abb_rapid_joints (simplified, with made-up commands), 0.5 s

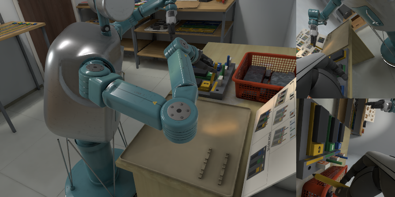R joints 97 42 -66 132 44 -67 -10, 576 -71 910, 79 -8 -61, 13 99 4, 1, tips 16 36 124, 16 57 125, 6 45 63. L joints 100 78 -56 94 126 -101 -65, 467 387 914, 1 0 -100, 3 100 0, 29, tips 15 -16 124, 15 -77 126, 6 -43 74. Torso joints 100. Base. Camera 309 -879 1317, -1 84 -54, 99 -5 -9
T_ROB_R: MoveAbsJ [96.9,42.4,-65.7,132.1,44.4,-67.1,-10.0], v10, fine, tool0;
T_ROB_R: g_MoveTo 0.5;
T_ROB_R: Set_thumb [15.9,35.6,124.1];
T_ROB_R: Set_index [16.5,57.3,125.4];
T_ROB_R: Set_middle [6.5,45.0,63.0];
T_ROB_L: MoveAbsJ [100.1,77.9,-56.1,94.1,125.9,-101.1,-65.1], v10, fine, tool0;
T_ROB_L: g_MoveTo 29.1;
T_ROB_L: Set_thumb [15.1,-16.1,124.5];
T_ROB_L: Set_index [15.4,-77.2,125.6];
T_ROB_L: Set_middle [6.5,-43.3,74.3];
Set_torso [100.3];
Set_base [0.0,0.0,0.0];

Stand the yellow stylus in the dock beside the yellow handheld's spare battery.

T_ROB_R: MoveAbsJ [89.5,34.8,-72.9,125.9,23.6,-62.0,-12.4], v150, fine, tool0;
T_ROB_R: g_MoveTo 0.0;
T_ROB_R: Set_thumb [17.3,46.5,120.8];
T_ROB_R: Set_index [17.9,47.3,121.7];
T_ROB_R: Set_middle [6.4,44.5,63.2];
T_ROB_L: MoveAbsJ [100.1,77.9,-56.1,94.0,126.0,-101.0,-65.2], v10, fine, tool0;
T_ROB_L: g_MoveTo 29.5;
T_ROB_L: Set_thumb [15.0,-16.1,124.4];
T_ROB_L: Set_index [15.4,-76.5,125.6];
T_ROB_L: Set_middle [6.5,-43.2,73.6];
Set_base [-0.1,0.0,0.0];
